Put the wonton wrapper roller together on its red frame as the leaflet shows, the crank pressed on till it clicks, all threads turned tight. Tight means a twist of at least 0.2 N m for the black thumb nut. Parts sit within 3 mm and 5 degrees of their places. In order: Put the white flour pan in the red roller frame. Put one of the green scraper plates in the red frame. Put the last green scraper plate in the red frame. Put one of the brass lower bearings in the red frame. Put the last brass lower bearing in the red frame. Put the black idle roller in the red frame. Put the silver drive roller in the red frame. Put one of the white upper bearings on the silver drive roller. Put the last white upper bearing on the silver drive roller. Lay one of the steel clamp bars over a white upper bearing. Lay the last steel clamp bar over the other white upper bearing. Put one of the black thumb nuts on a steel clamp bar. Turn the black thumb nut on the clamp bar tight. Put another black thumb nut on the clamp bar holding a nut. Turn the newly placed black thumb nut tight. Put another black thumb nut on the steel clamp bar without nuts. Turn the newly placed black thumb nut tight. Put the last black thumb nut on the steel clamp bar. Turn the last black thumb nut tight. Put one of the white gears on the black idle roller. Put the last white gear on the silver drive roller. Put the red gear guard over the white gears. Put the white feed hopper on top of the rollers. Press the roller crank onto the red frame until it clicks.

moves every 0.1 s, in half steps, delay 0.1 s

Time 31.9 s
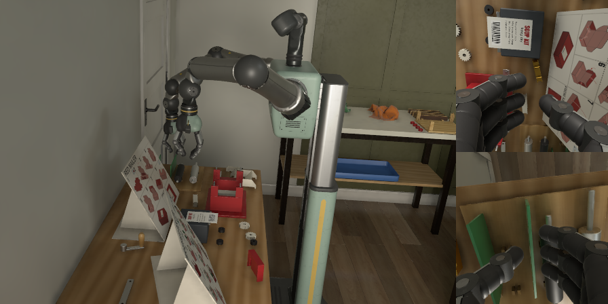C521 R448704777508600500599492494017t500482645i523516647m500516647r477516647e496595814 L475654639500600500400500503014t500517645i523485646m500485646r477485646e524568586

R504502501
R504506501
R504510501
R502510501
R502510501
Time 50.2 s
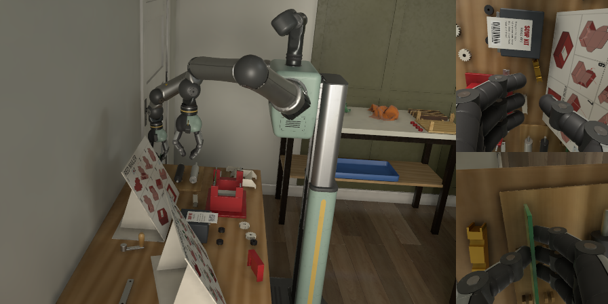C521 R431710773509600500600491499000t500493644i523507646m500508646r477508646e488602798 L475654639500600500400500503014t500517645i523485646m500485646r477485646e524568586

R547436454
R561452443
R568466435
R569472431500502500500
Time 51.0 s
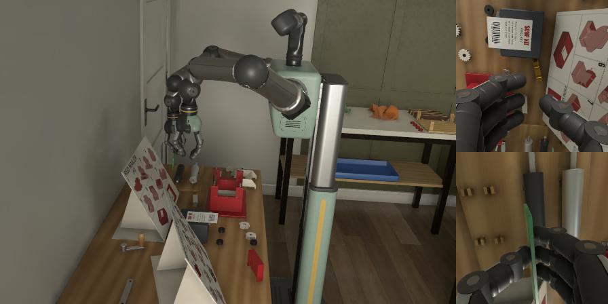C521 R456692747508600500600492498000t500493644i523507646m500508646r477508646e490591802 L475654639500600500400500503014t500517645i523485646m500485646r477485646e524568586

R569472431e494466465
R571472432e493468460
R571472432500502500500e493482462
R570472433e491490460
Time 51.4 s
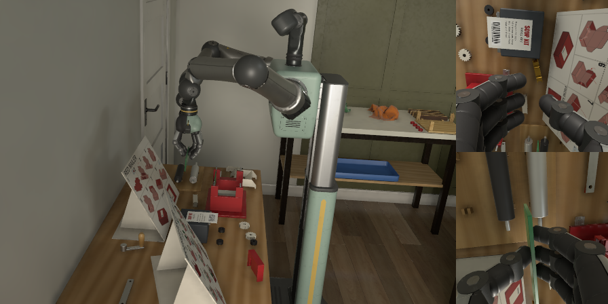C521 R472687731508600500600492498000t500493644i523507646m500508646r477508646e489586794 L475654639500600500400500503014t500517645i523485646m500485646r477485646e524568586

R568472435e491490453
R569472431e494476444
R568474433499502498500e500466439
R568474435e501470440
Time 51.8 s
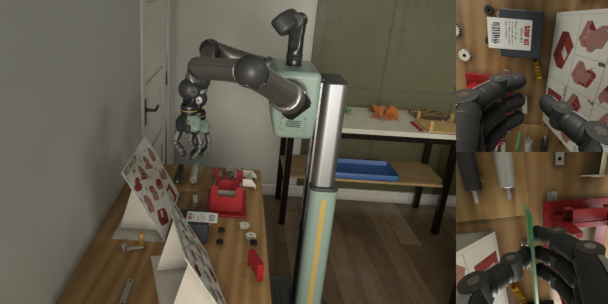C521 R486681716508600500600492497000t500493644i523507646m500508646r477508646e488580782 L475654639500600500400500503014t500517645i523485646m500485646r477485646e524568586

R564474440e500484444
R552478451e499494454
R538484465
R519492485
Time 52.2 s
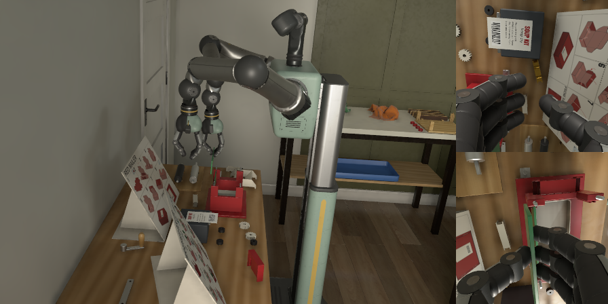C521 R499676703508600500600492497000t500493644i523507646m500508646r477508646e488577772 L475654639500600500400500503014t500517645i523485646m500485646r477485646e524568587

hold
hold
hold
R502498501
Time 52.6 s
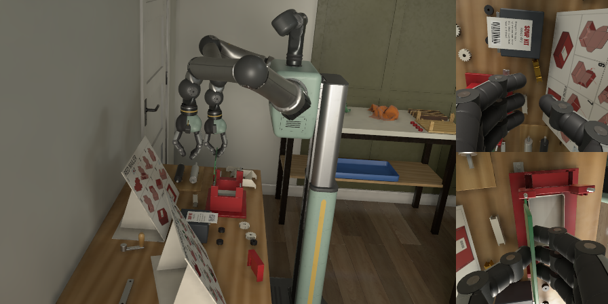C521 R500676702509600500600491497000t500493644i523507646m500508646r477508646e488577771 L475654639500600500400500503014t500517645i523485646m500485646r477485646e524568587

hold
B496500500
B483500500
B467500500
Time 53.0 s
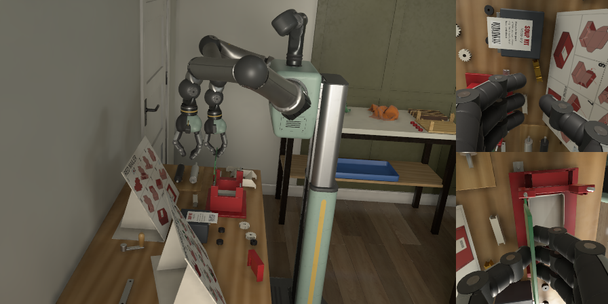C521 R501676702509600500600491497000t500493644i523507646m500508646r477508646e491577771 L475654639500600500400500503014t500517645i523485646m500485646r477485646e527568586

B456500501
B451499501
B456499500
Rt500533477i500480489m500481490r500480489 B467500500
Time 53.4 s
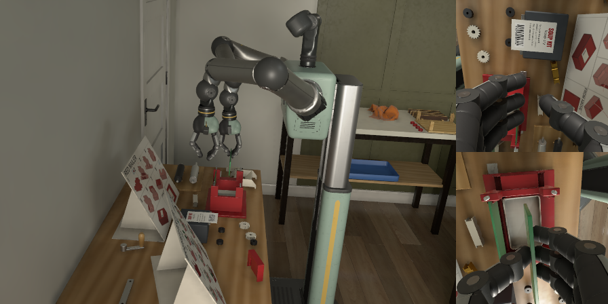C521 R522675701508600500600492497000t500493644i523507646m500508646r477508646e511577770 L497653638499600501400499503014t500517645i523485646m500485646r477485646e548568586

B485500500
hold
hold
R498500501500500500500
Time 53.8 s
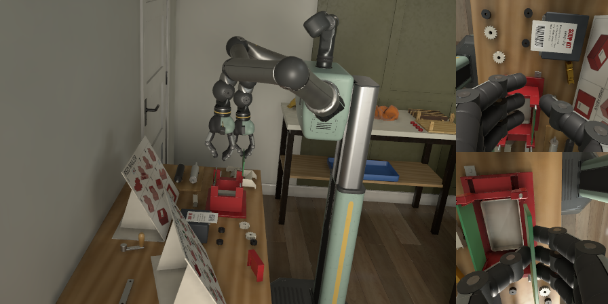C521 R526676701509600500600491497000t500492644i523507646m500508646r477507646e515578770 L500654638500600500400500503014t500517645i523485646m500485646r477485646e551568586

hold
hold
hold
hold
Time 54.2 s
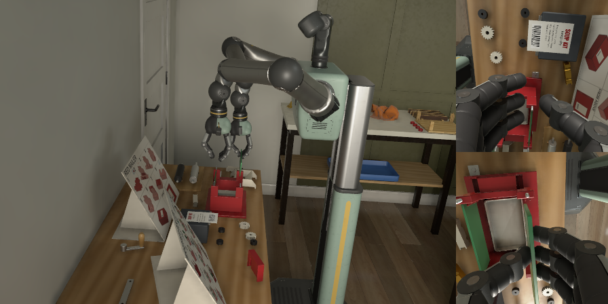C521 R527675701508600500600492497000t500492644i523507646m500508646r477507646e515577770 L502654638500600500400500503014t500517645i523485646m500485646r477485646e551568586

hold
R497502503
hold
R506500502
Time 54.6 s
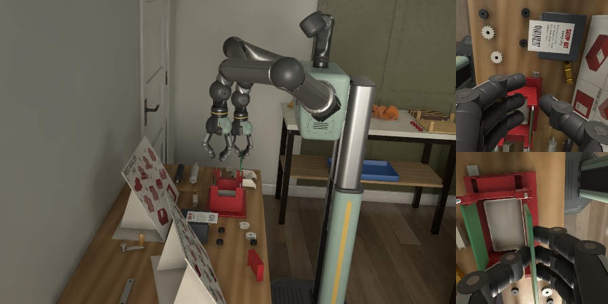C521 R526676701509600500600491497000t500492644i523507646m500508646r477507646e515577770 L501654638500600500400500503014t500517645i523485646m500485646r477485646e551568586

R506506502
R504516501
R501522502
R501516502
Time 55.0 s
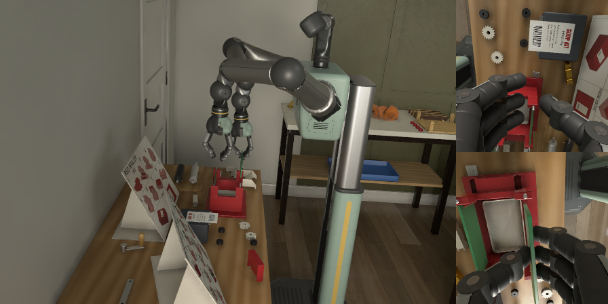C521 R527678701508600500600492497000t500492644i523507646m500508646r477507646e514580769 L502654638500600500400500503014t500517645i523485646m500485646r477485646e551568586

hold
hold
hold
hold
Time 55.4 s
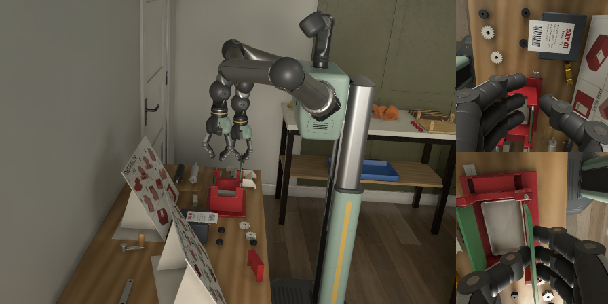C521 R527680701508600500600492497000t500492644i523507646m500508646r477507646e514580769 L501654638500600500400500503014t500517645i523485646m500485646r477485646e551568586

hold
hold
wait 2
R503508503499500496500
R503520503498502491500
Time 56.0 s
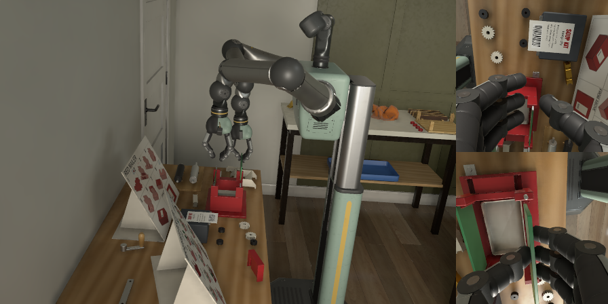C521 R527681701510600500599490497000t500492644i523507646m500508646r477507646e513581770 L501654638500600500400500503014t500517645i523485646m500485646r477485646e551568586

R501530502
R502536501t500532478
R502530501
R504522501
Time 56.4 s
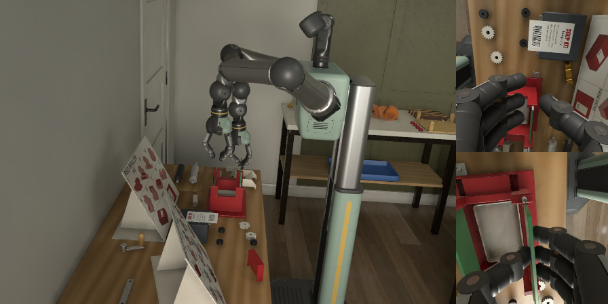C521 R527688701513599499599487496000t500492644i523507646m500507646r477507646e512586769 L501654638500600500400500503014t500517645i523485646m500485646r477485646e551568586

R504514501
R503510503498500499500
hold
hold
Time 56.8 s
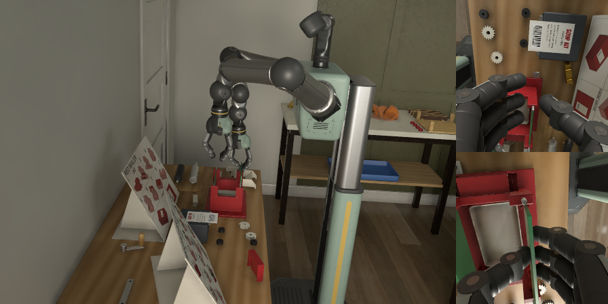C521 R527690701513599499599487496000t500492644i523507646m500507646r477507646e512588769 L501654638500600500400500503014t500517645i523485646m500485646r477485646e551568586

hold
hold
R502514501
R502532501
R501540502
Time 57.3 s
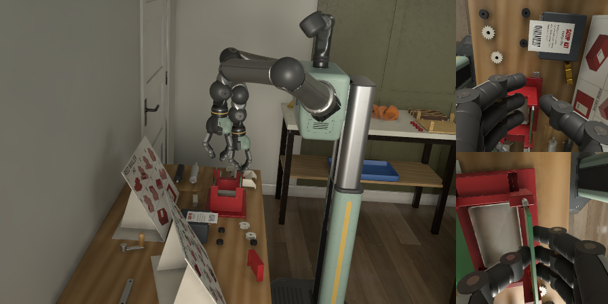C521 R527695701513599499599487496000t500492644i523507646m500507646r477507646e511591768 L501654638500600500400500503014t500517645i523485646m500485646r477485646e551568586

R501540502
R504534501
R504522501
R501510502
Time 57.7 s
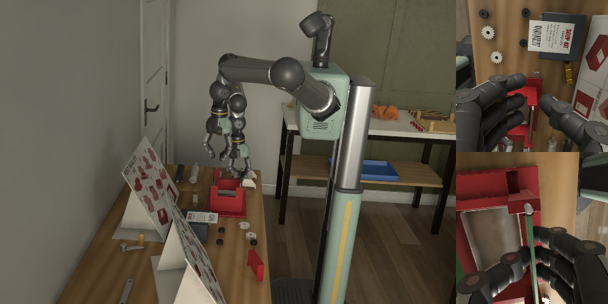C521 R527702701513599499599487496000t500492644i523507646m500507646r477507646e511596767 L501654638500600500400500503014t500517645i523485646m500485646r477485646e551568586

R501502502
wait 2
Rt500525485i500485493m500485493r500484492
Rt500509496i500495498m500495498r500494498
Rt500499500i500501500m500501500r500501500
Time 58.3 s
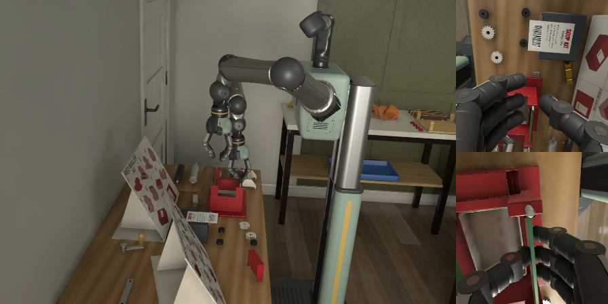C521 R527702701513599499599487496000t500492644i523508646m500508646r477508646e511596767 L501654638500600500400500503014t500517645i523485646m500485646r477485646e551568586

hold
Rm500501500
Rt500500499i500501500r500501500
Rt500498500i500503500m500503500r500503500
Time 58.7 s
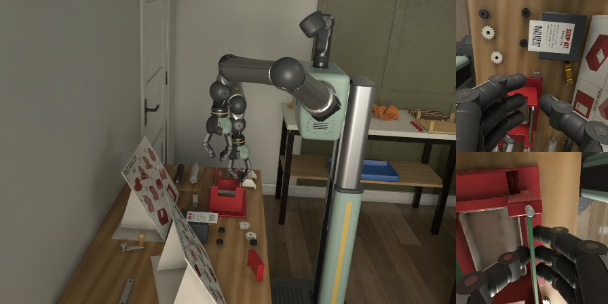C521 R527702701513599499599487496002t500490645i523510647m500510646r477510647e511596767 L501654638500600500400500503014t500517645i523485646m500485646r477485646e551568586

Rt500494500i500506500m500506500r500506500
Rt500493500i500505500r500505500
Rt500495500i500503500m500503500r500503500
R504496501
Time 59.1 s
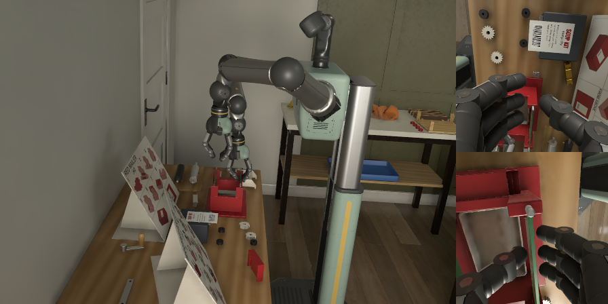C521 R527702701513599499599487496013t500484645i523515647m500515646r477515647e511596767 L501654638500600500400500503014t500517645i523485646m500485646r477485646e551568586

R504486501e503482497
R501474502e504474499
R501464502e503478505
R502464501
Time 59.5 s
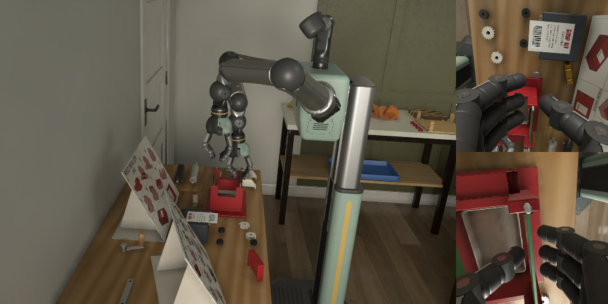C521 R527697701513599499599487496014t500483645i523515647m500515646r477515647e511592768 L501654638500600500400500503014t500517645i523485646m500485646r477485646e551568586

R501478502
hold
hold
hold
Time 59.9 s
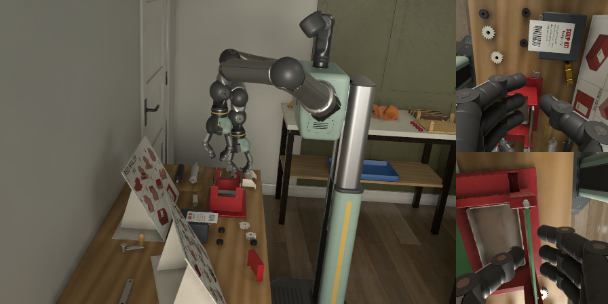C521 R527694701513599499599487496014t500483645i523515647m500515646r477515647e511590768 L501654638500600500400500503014t500517645i523485646m500485646r477485646e551568586

hold
R496478513501500504500t500498500i500502500m500502500r500502500
R484460531502502507500t500495500i500506500m500505500r500506500
R465468554502504509500t500494500i500506500m500506500
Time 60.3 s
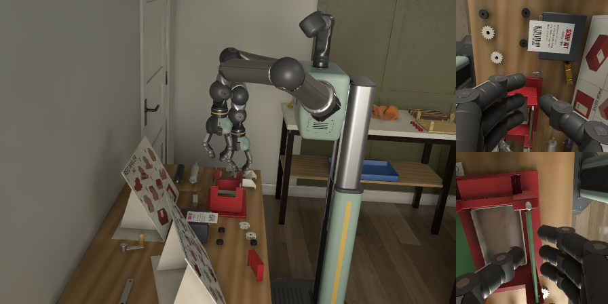C521 R524689705509600499599491495019t500481645i523518647m500518646r477518647e512587771 L501654638500600501400500503014t500517645i523485646m500485646r477485646e551568586

R452488575502502509500
R445498584502502509500
R445500586501504511500
R446498582501504511500e517488568
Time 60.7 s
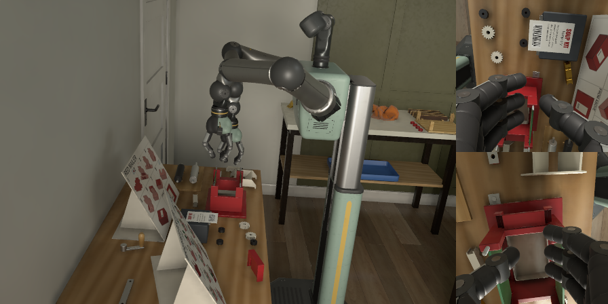C521 R513689721503600500600497493026t500477645i523521647m500521646r477521647e514584787 L501654638500600500400500503014t500517645i523485646m500485646r477485646e551568586

R445498584501502511500e520490565
R448500582501502511500e521492561
R445500584501504511500
R445498584501504511500
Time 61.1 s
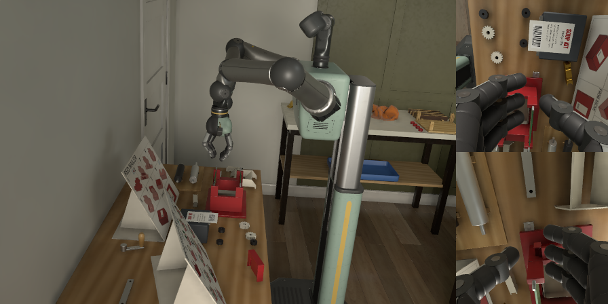C521 R499689741494600501599506490026t500477645i523521647m500521646r477521647e519582802 L501654638500600501400500503014t500517645i523485646m500485646r477485646e551568586

R445498584501504511500
R445500584501504511500
R446500582503502511500
R445498584503502511500
